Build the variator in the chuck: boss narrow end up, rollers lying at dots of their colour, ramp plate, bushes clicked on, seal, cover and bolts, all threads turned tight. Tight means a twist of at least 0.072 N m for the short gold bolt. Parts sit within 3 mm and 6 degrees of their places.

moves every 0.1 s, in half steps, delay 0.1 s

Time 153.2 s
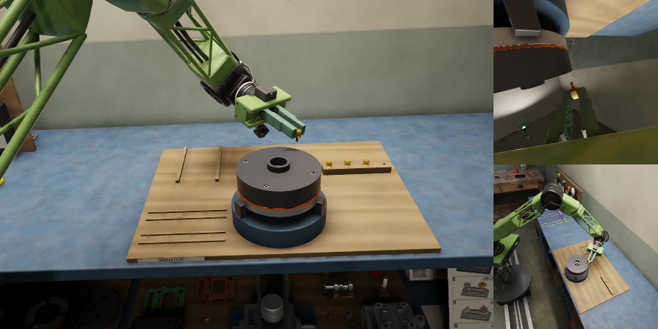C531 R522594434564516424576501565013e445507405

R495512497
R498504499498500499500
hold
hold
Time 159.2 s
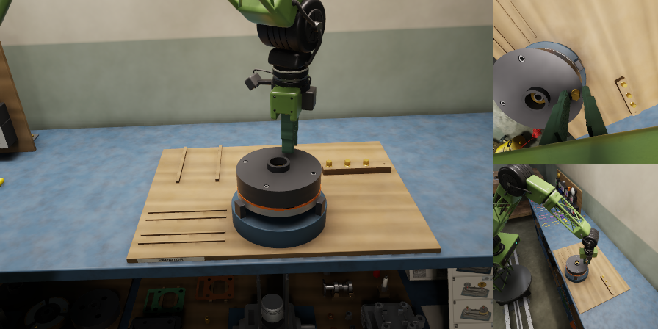C531 R516605436500600500531500595022e455475364

hold
hold
hold
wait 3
R500500500500522500500
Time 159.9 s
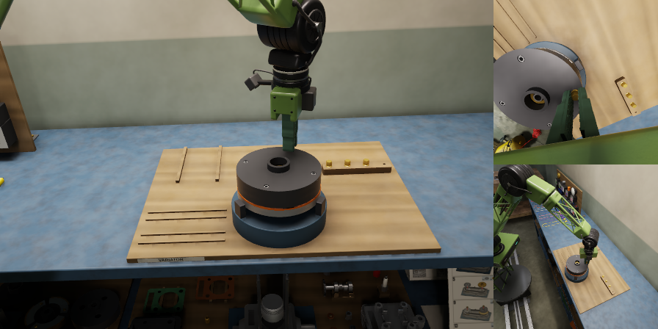C531 R516605436500600500531500595011e455475364

R498500499500548500500
R500500500500566500500
R500500500500576500500
R500500500500582500500
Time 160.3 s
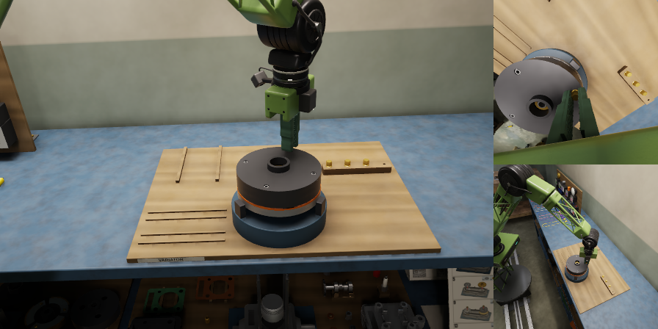C531 R516605436500600500558500582011e455475364

R500500500500584500500
R499500502500584500500
R499500502500582500500
R500500500500582500500
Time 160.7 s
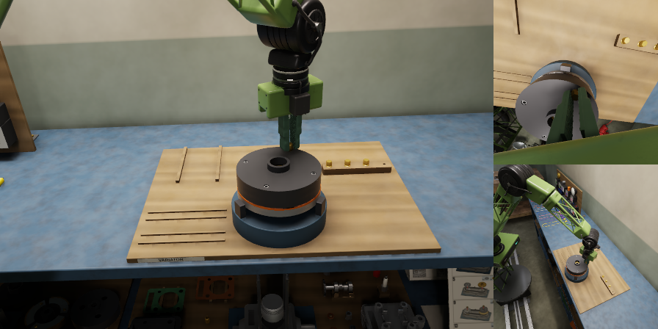C531 R516605436500600500594500533011e455475364

R500500500500584500500
R500500500500584500500
R502500501500582500500
R502500501500582500500
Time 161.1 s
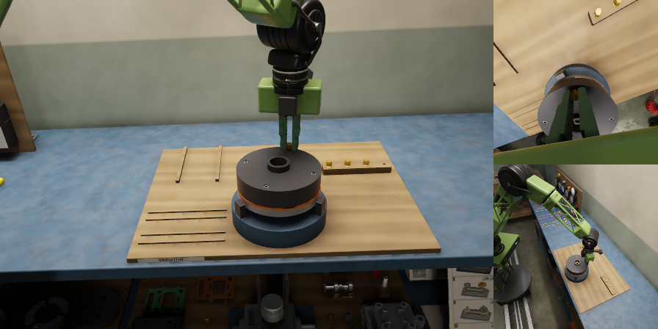C531 R516605436500600500596500472011e455475364

R502500501500584500500
R502500501500584500500
R502500501500584500500
R502500501500582500500
